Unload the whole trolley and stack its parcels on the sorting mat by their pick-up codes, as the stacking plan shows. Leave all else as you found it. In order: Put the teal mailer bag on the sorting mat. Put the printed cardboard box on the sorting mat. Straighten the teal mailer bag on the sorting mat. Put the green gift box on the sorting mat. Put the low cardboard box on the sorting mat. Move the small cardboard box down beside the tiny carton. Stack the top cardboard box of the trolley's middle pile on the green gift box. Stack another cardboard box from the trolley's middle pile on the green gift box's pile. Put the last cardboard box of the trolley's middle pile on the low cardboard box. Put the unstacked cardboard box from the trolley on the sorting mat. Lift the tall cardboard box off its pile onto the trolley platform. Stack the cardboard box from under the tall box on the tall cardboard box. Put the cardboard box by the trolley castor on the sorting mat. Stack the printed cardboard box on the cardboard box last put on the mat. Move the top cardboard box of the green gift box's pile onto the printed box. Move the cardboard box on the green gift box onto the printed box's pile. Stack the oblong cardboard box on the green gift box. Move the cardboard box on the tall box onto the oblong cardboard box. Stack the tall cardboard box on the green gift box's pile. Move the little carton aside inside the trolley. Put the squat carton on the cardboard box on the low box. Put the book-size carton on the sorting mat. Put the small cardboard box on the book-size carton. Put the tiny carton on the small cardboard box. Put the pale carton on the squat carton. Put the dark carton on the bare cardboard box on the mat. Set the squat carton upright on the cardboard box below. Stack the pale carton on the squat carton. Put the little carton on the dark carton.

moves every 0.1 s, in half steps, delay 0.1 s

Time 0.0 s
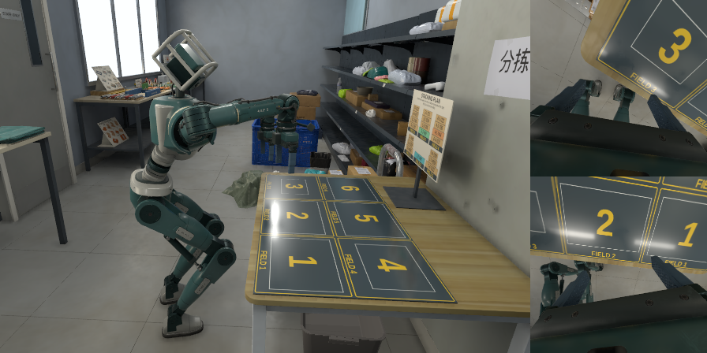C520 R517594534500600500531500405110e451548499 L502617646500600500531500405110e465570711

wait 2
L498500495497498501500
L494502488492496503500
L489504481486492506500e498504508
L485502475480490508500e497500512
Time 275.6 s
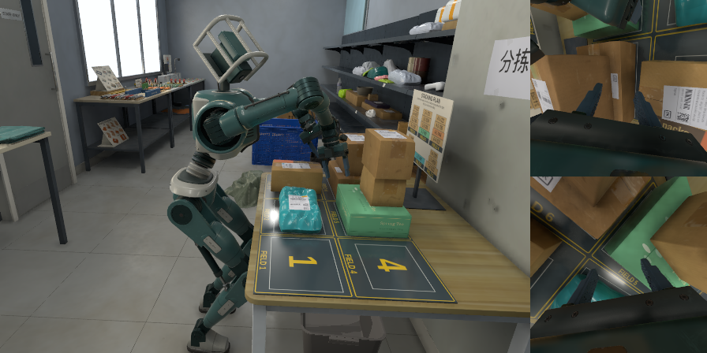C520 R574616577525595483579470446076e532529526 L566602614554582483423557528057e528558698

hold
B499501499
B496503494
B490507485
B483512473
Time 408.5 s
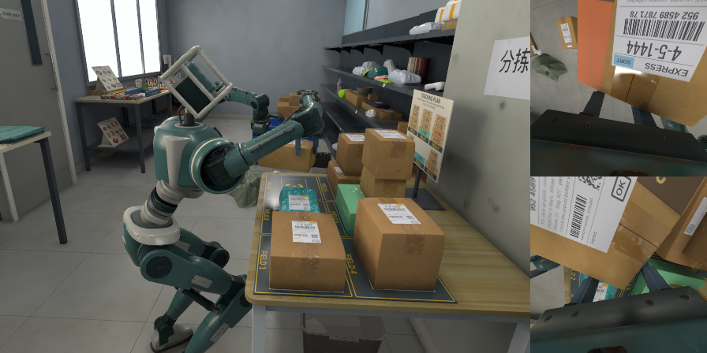C520 R540594588502600497591499541070e531548515 L495594624508593537468538413044e442543661

R434428466501510503500e475456468 L487426476499514497500e467448475
R437430470500508500500 L489432477499514497500e476462480
R443440475500506500500 L493440479501512498500e481468480
R454456485501502503500 L495452482500508500500e482468478
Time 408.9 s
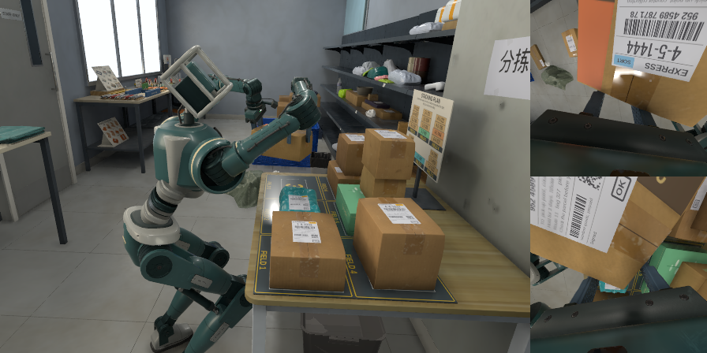C520 R532582581502600496595499530070e527541509 L491582621512593536459537417044e436537659

R464468492501498503500 L501466485499504497500e485474480
R473484500502496501504 L506484487e496484485
hold
hold
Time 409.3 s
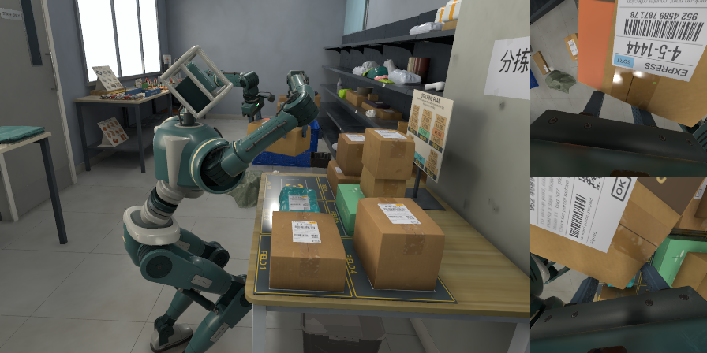C520 R528577577501600496597500526070e525538506 L489577620514593535455538419044e432532657

R484496510
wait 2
B501498497
B503493489
R485496508 B505486477
B507479466
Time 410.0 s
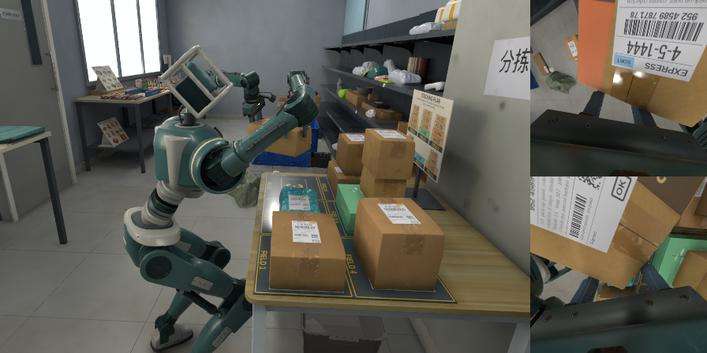C520 R530577574501600496597500524070e526538500 L492577618515593535453538420044e438532655

B509473457
B511469450
B511467447
B511467447
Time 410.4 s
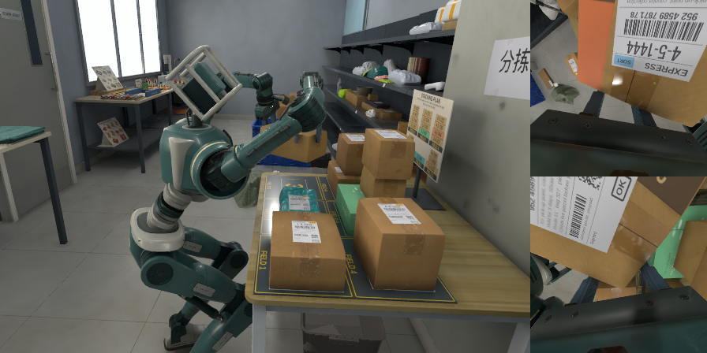C520 R542577551501600496599500511070e528538477 L510577599519593533443538427044e463532642

L506494492 B510469450
B509473456
B508477463
B506483473
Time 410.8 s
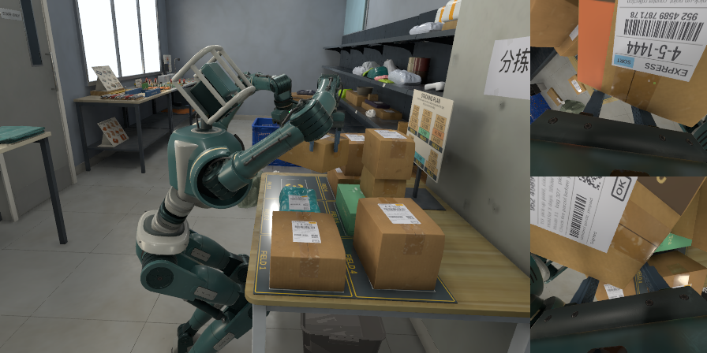C520 R550577524500600496600500496070e526539454 L526577577524593529433538436044e484532627

B503491485
B500496492
B497494486
B494487471
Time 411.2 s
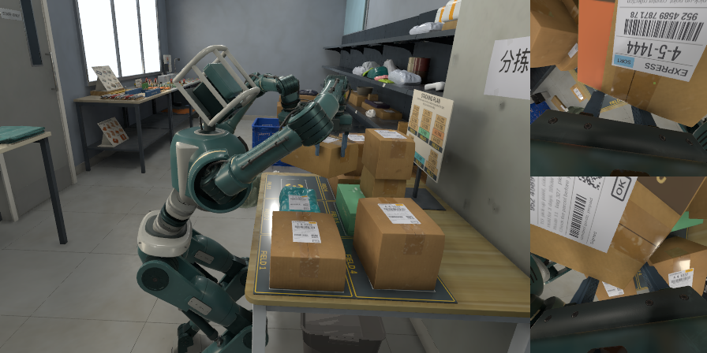C520 R552577516500600496600500491070e523538448 L530577569525593528430538440044e490532622

B490479454
B487473443
B486470437
B486469436
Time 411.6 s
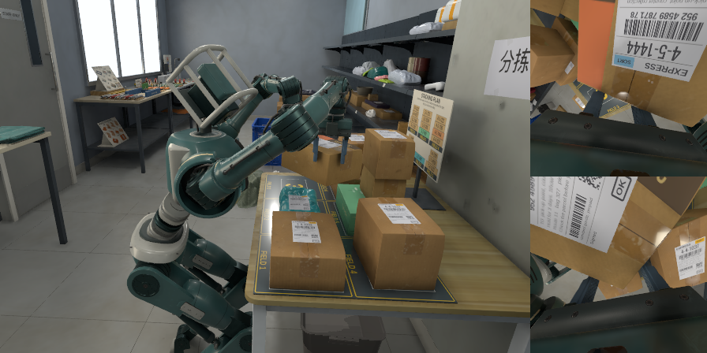C520 R546577490499600496597500477070e506538425 L532577546529593524422538450044e501532602

B486472441
B488476448
B492483463
B496490479
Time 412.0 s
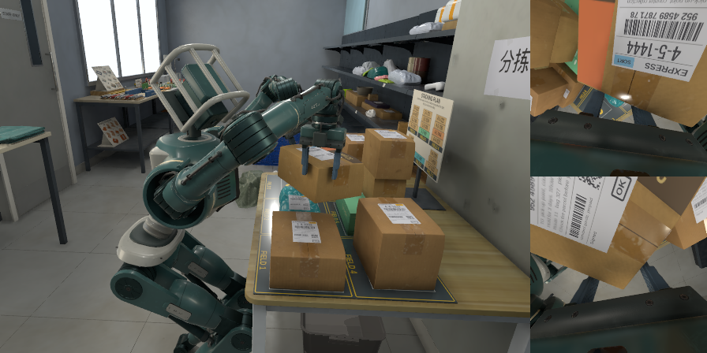C520 R534577461499600497592500460070e486539405 L530577518533592519414538465044e508532581

hold
hold
hold
hold
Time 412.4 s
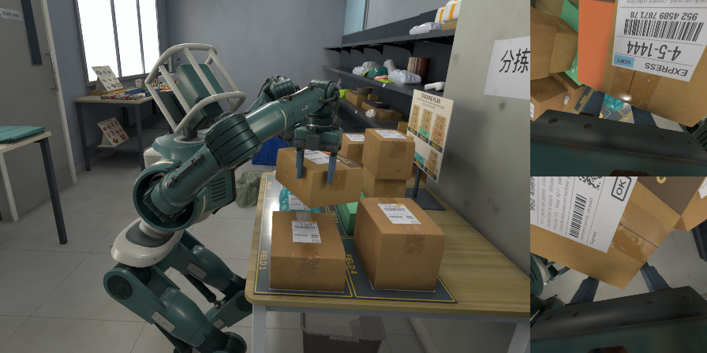C520 R532577458498600497591500459070e484538404 L530577515533593518414538466044e509532580

hold
R494494517 L502494487
R494488517e504488506 L502488487e501488489
R494478517e504476506 L502478487e501476489
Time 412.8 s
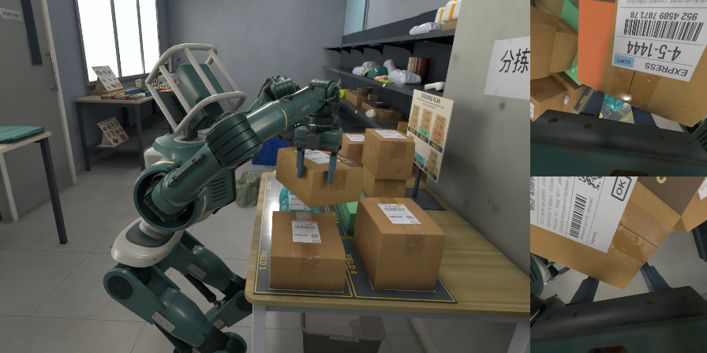C520 R532576458498600497591500459070e484538404 L530576515533593518414538466044e509532580

R494466517e504466506 L502466487e501466489
R494458517e503458508 L503458488e501458489
R494450517e503454508 L503450488e499454488
R494444517e502452510 L502444487e497452488
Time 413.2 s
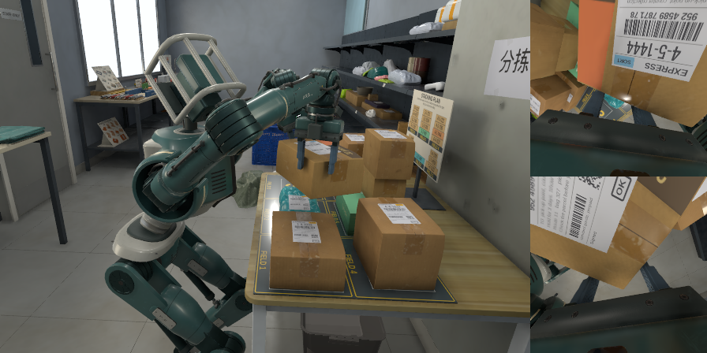C520 R532569458498600497591500459070e484532404 L530569515533593518414538466044e509526580

R491448518e502454510 L502448487e499454488
R493454519e503456508 L502454487e501456489
R494456517e503456508 L503456488e501456489
R494454517e503456508 L503454488e501454489
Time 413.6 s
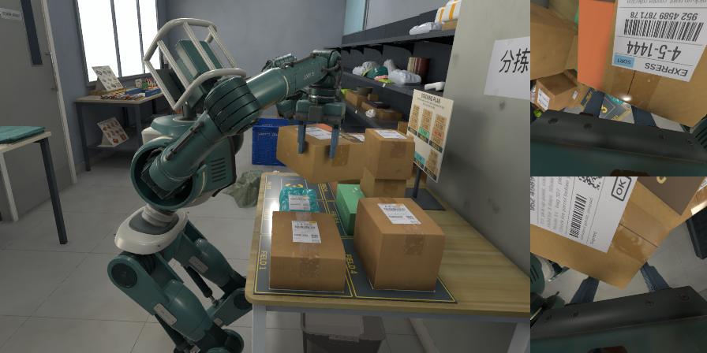C520 R532559458498600497591500459070e484523404 L530559515533593518414538466044e509517580

R494456517e502456505 L502456487e501454489
R494456517e502456505 L502456487498496499500e501454489
R494454517e501454507 L502454487e501454489
R494456517e501456507 L502456487e501456489
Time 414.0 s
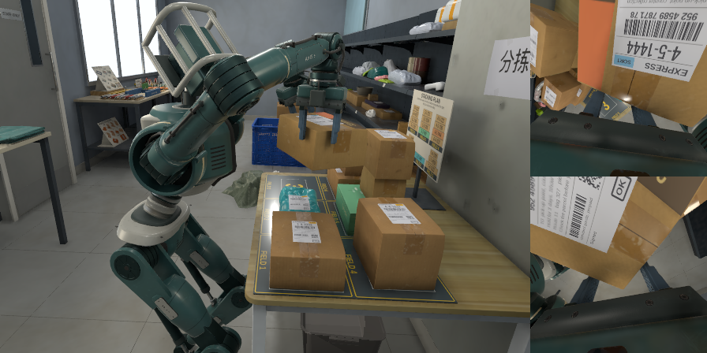C520 R532548458498600497591500459070e484512404 L530548515533593518414538466044e509505580

R494458517e503458508 L503458488e501456489
R494456517e503456508 L503456488e501456489
R494454517e503456508 L502454487e501456489
R494456517e501456507 L502456487e501456489
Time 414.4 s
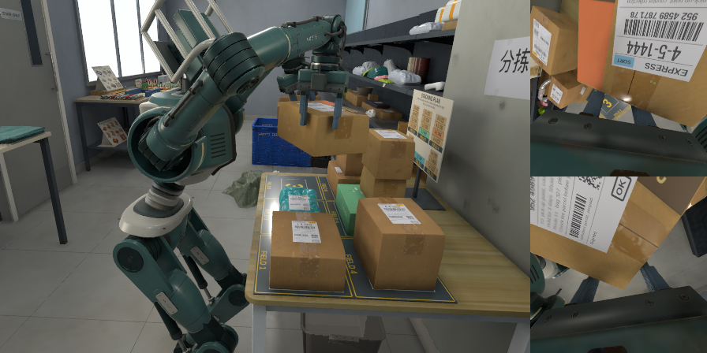C520 R532539458498600497591500459070e484503405 L530539515533593518414538466044e509497580

R494458517e502456505 L502458487e501456489
R494458517e502456505 L503458488e501456489
R494456517e504456506 L503458488e501456489
R494456517e503456508 L502456487e501454489
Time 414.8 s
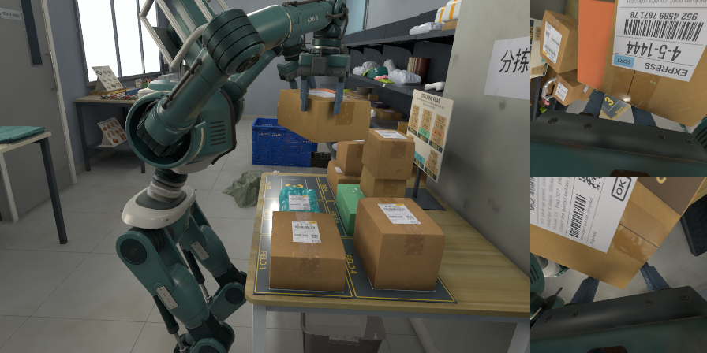C520 R532531458498600497591500458070e484494404 L530531515533593518414538466044e509488580

R493458519e502456505 L502458487e501454489
R493466519e503458504 L502464487e503456490
R494476517e503468504 L503476488e503466490
R494488517 L503488488
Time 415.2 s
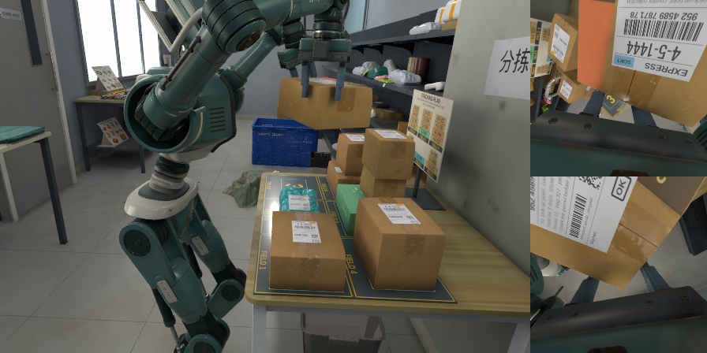C520 R532524458498600497591500459070e484487404 L530524515533593518414538466044e509481580

R494494517
L502494487
hold
hold
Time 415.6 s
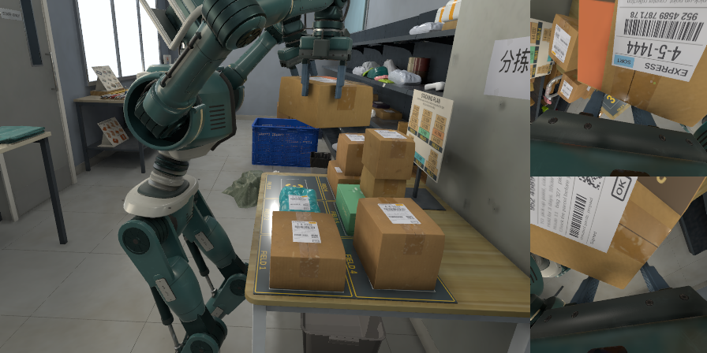C520 R532524458498600497591500459070e484486404 L530524515533593518414538467044e509479580

R501504516501494498500 L512504484498498499500
R510514511501496498500 L527516482498500499500
R522530509503498499500 L544530479498504499500
R530540506503502499500 L556540476498506499500
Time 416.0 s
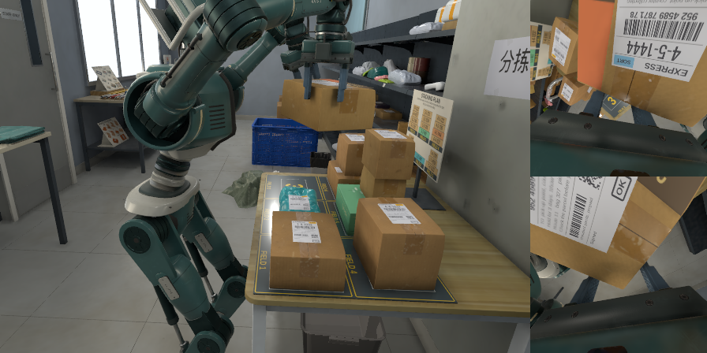C520 R534527457499600496590500457070e485487404 L533527514534592518413538469044e510480580

R540548504502504501500 L569550471498508499500
R546554502500506500500e526518510 L575558469496508498500e534530476
R547558503501506498500e525518512 L579562469496510498500e533530474
R547558505503506499500e527522513 L577558468498510499500
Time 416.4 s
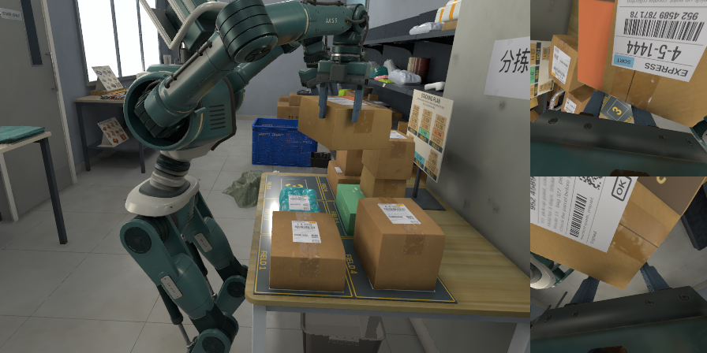C520 R544538454498600496586500449069e490491404 L548539511534593514410537476044e517487578

R549558504503506499500 L578558467498510499500
R549558504501506498500 L576556466499510497500
R550558506502506496500 L576556466499510497500
R550560506504506497500 L575560465496510498500
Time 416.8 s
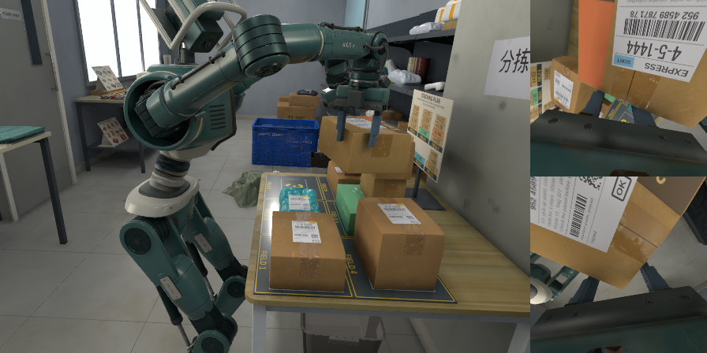C520 R557554450497600497580500440069e497500407 L567554506536593511408537487044e526498572

R550558506503506499500 L574560462496510498500e524538458
R553558505501506498500 L574558462498512499500
R552558507502508496500e533530534 L575558460498512499500
R551558509502508496500e532532535 L570558460498510499500
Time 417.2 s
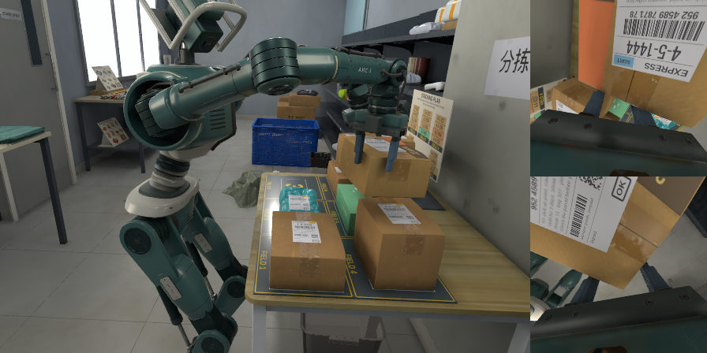C520 R568568447497600497573500432069e504507411 L584568502537593507407537496044e531508565

R550554511502504496500e530538534 L559554464498508499500
R542552514504504497500e529534536 L549552463496508498500
R531546515e520528527 L534546467496506498500
R520538518502500496500 L518538471498504499500
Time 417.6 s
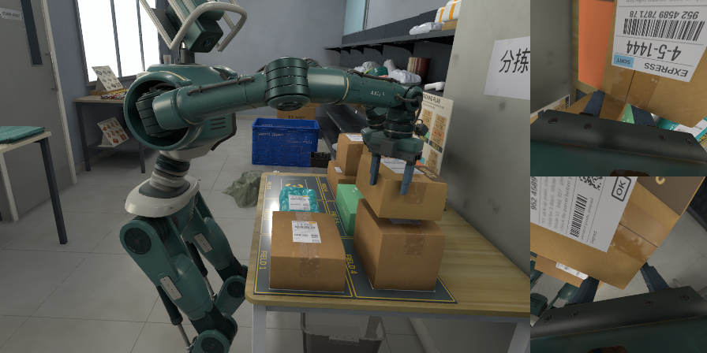C520 R576580445496600497569500428069e509515417 L596580498537593504407537502044e534518557

R510528520 L505528476
R505520522 L495522478
R503512521 L491512478
R502506523 L491508478
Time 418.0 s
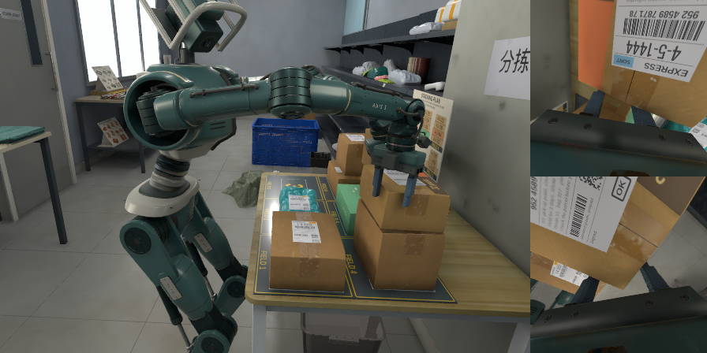C520 R578585445498600496568499427069e510518418 L598585498538592504408538503044e534521556

R502504523
hold
hold
R503496526 L493500479
R502494528505498503500 L493498481
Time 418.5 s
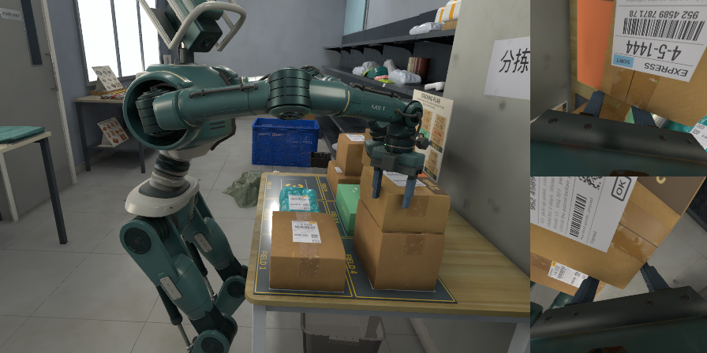C520 R578586445498600496568498427069e510518417 L598586498538592504408538502044e535521556

R503492530 L497494483499502502500
R501492534504500500500 L499496484497504501500
R501496536504502500500 L499498484497506501500
R499498535504502500500 L499500484498506499500
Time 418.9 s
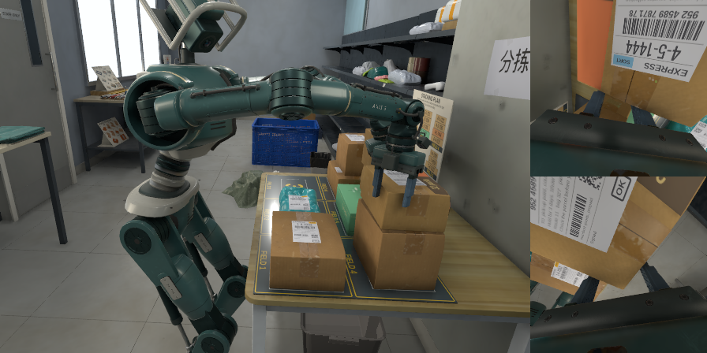C520 R578585446497600496566499425070e511519419 L599585499537593503407537505043e535522557

R501500529 L496502480
R503502526 L493504479
hold
hold
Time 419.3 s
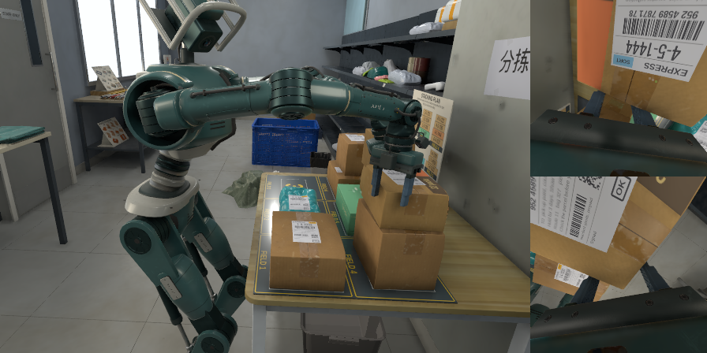C520 R578586447498600496565499424070e511519419 L600585499538592502408538506043e535522557

R498500519504496500515 L493504483
R494500513 L495504491
R488500503 L496504503
R484500488 L501502516
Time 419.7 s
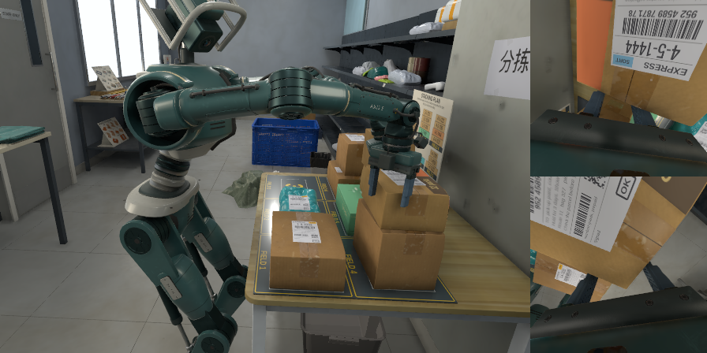C520 R577586448498600498565499424085e510518417 L600586499538592501408538507044e535522558

R485498481 L504502524
R488496483 L503498521
R494486490 L501488512
R497474496 L501472503e497482501
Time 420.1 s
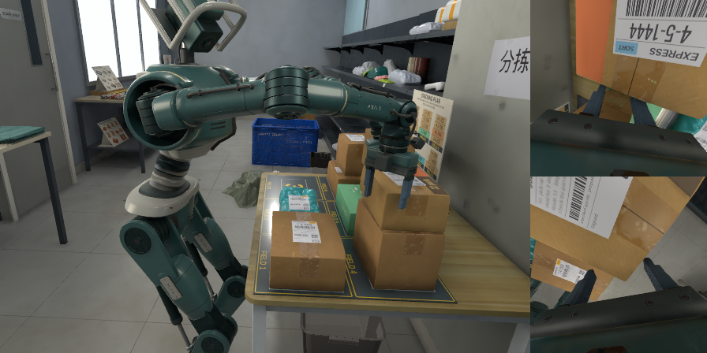C520 R574586445498600498566500425085e508517413 L600586503538593501408538506044e535522561

R497454501 L501452498e495472497
R496438503499502502500e493466505 L502438496500502500500e493472497
R494424504499504502500e491460509 L503424495500504500500e493468497
R493416505500506500500e489460508 L503416495500506500500e493464492
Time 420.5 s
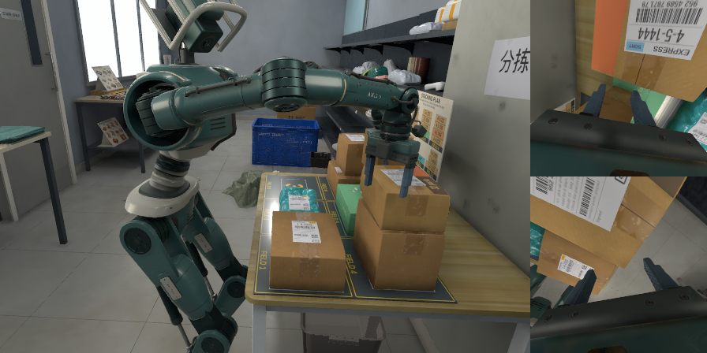C520 R573576445498600498566500425085e507513413 L601577503538593501408538507044e534517561

R492414507500508500500e489460508 L503414493499508502500e491466487
R491412509500508500500e489462513 L504414491500508500500
R490420511500508500500e491466514 L504422491500506500500
R491432509500506500500e493472514 L504434491500506500500
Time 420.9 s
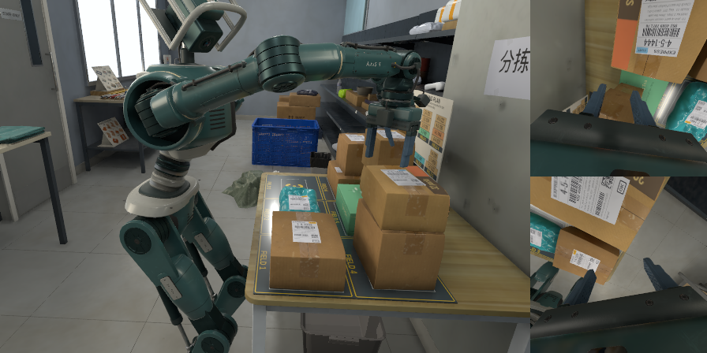C520 R572557446498600498562500421085e504504415 L601558501538593499408538512044e532510559

R493452505499504502500e495480511 L503450493
R496468505e497486510 L502466496500504500500
R499484502500502500500 L503484499
R500494500
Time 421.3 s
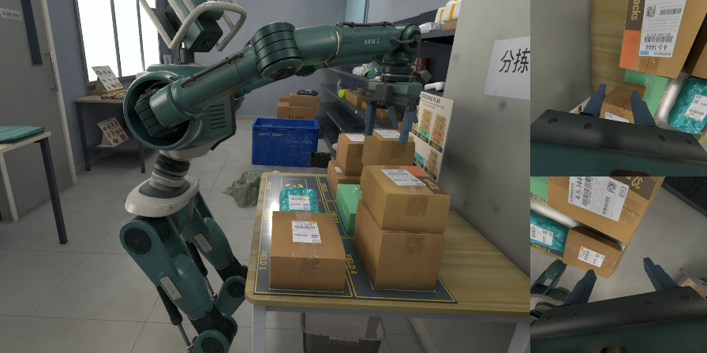C520 R570546448497600498559500419085e503499418 L602546500537593498409537515044e530505555

hold
hold
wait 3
R501502503 L499500502
hold
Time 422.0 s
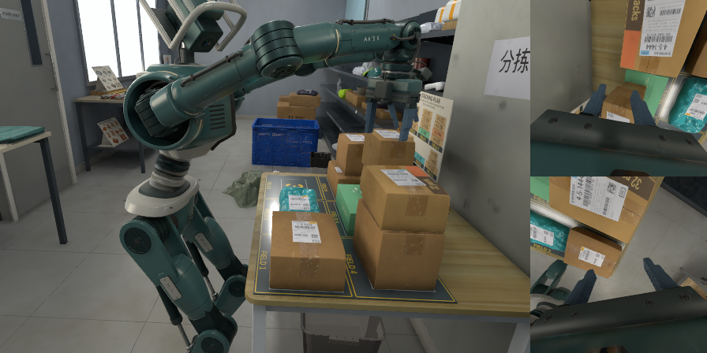C520 R570545448497600498558500419085e503499418 L602546500537593497409537515044e530505555

L502500501
hold
hold
B500503503
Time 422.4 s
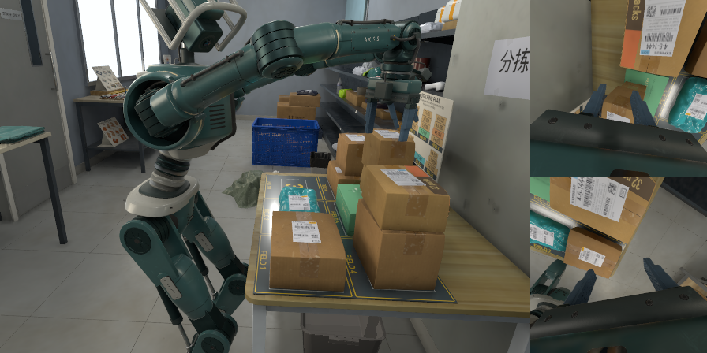C520 R570545448497600498558500419085e503499418 L602546500537593497409537515044e530506555

B501509512
B503517522
B504524530
B503526532
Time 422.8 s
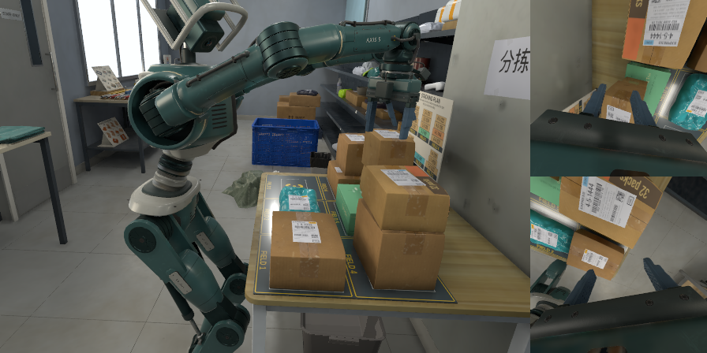C520 R574545459498600498562500422085e510499428 L604546512538593499408537511044e529506567

L499500502 B503523529
B502516521
B501507510
B500503501
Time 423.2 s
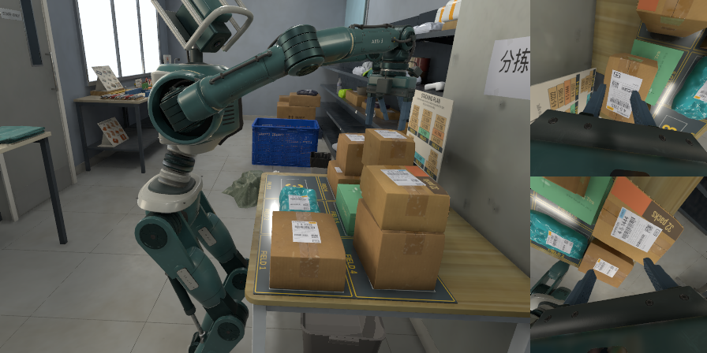C520 R580545480497600498568500427085e517499441 L605546535537593502407537504044e527506581

B501506499
B502513500
B502520500
B502525500
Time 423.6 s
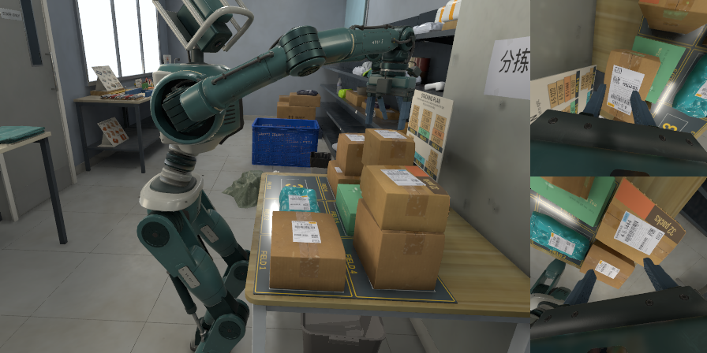C520 R580545482498600498568500426085e518499446 L606546538537593502407537504044e528506585

B503528500
B504531500
B504534500
B504535501
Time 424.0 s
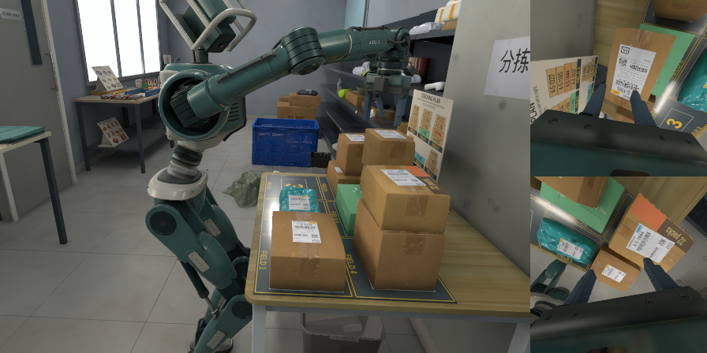C520 R582545493498600498568500426085e519499455 L607546549538593502407537504044e529506595

B504535501
B504534500
B504533500
B504530500
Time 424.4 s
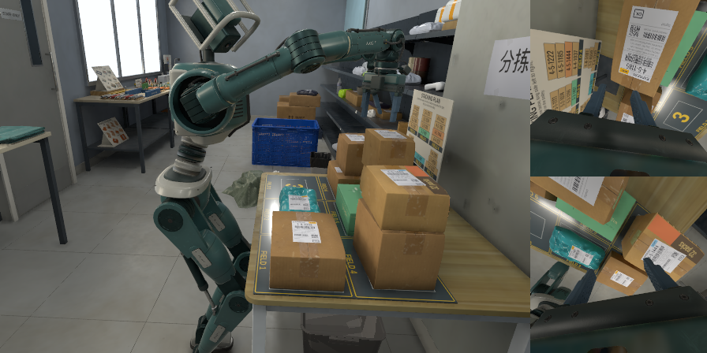C520 R584545511498600498568500427085e522499474 L610546566537593502407537504044e532506614

B503526500
B502522500
B502517500
B501512500
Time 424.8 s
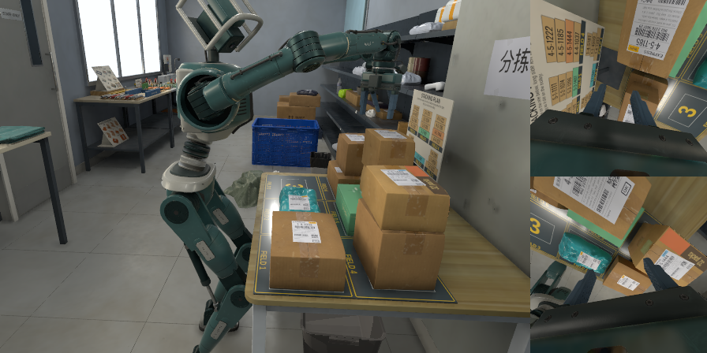C520 R586545521498600498568500427085e523499482 L611546576537593502407537504044e533506622

B501506500
hold
hold
hold
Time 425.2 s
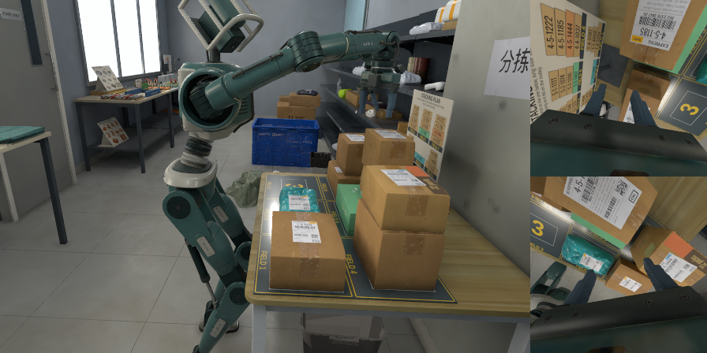C520 R587545524498600498568500427085e524499486 L612546580537593502407537504044e534506625

hold
R500502500500500500494 L500502500
R505510498 L502510496
R512522497500498500500 L505522494500498500500
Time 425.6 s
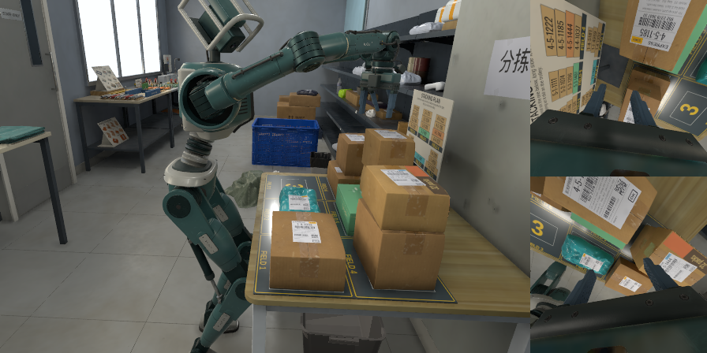C520 R587546524498600498568500427080e524499486 L612546579538593502407537504044e534506625

R522538495500496500494 L510536489500496500500
R528552493500494500500 L511550487500496500500
R528564493500496500494 L510564485500496500500
R522570495500496500500 L508570488500496500500
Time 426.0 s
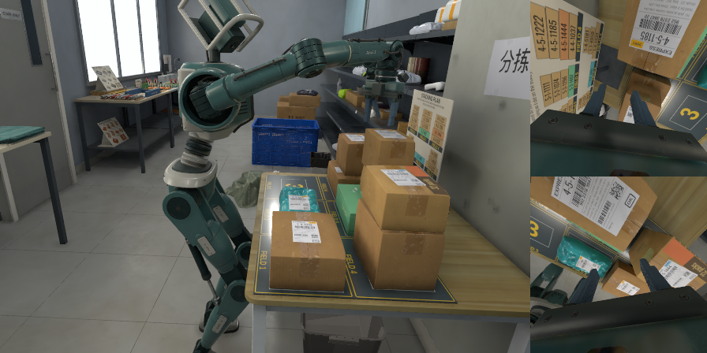C520 R591555523497600498570500429068e528506487 L614555577537593503407537501044e536511623

R515570496500498500496e509528500 L505568494
R507562499 L502562496
R500546500 L501546498
R500532500 L501532498e501508498
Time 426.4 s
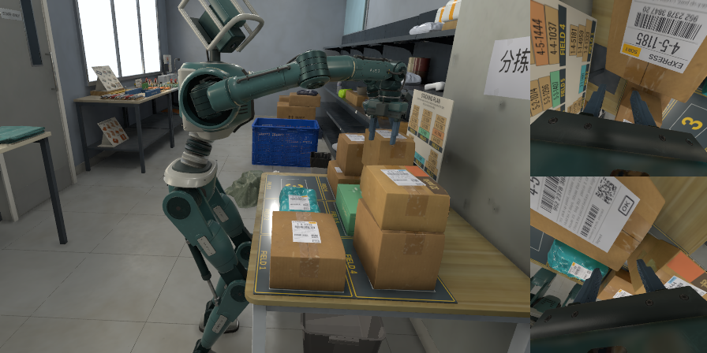C520 R594568522497600498571500430062e529510487 L615568575537593504407537500044e537517622

R507516508 L498516490
R512504517 L496504480
R513498519 L497500479500498500500
R512500517 L496500480
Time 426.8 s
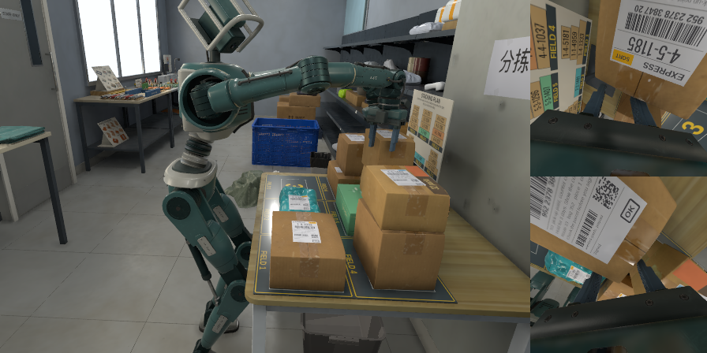C520 R595572524497600498571500430062e531513489 L615572573537593503407537500044e538518621

R513500515 L495500482
R511500519501498498500 L495500482
L497500483
hold
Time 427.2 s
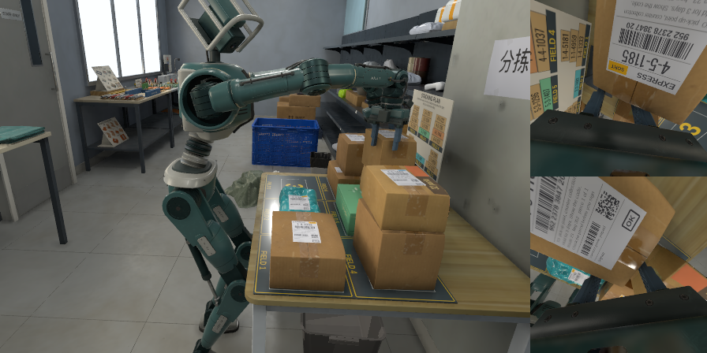C520 R598572526498600497570499428065e532515494 L614572571537593505407537499044e538518618

hold
R501496516502494501494 L497496483
R500488518 L495488482
R500474518503494499494 L494472480
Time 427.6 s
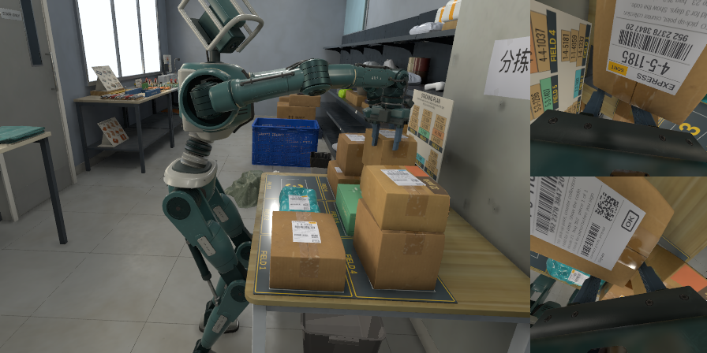C520 R599572526497600497570500428063e532515495 L615572571537593505407537499044e538518618

R497458516 L492456476
R497440512501492498500 L487442472498500499500
R497432510501490498500e494468517 L485432471498498499500
R497426507503490499500e491464518 L483424470498496499500
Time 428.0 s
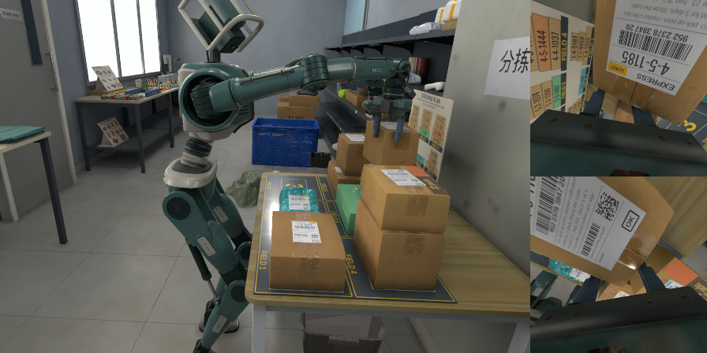C520 R598561524497600497571500430063e531510496 L614561570537593505407537497044e537514616

R496424505503488499500 L481422466498496499500
R494430504503488499500 L481430466498496499500
R495440506503490499500 L484438468500496500500
R496454509503490499500 L487452472
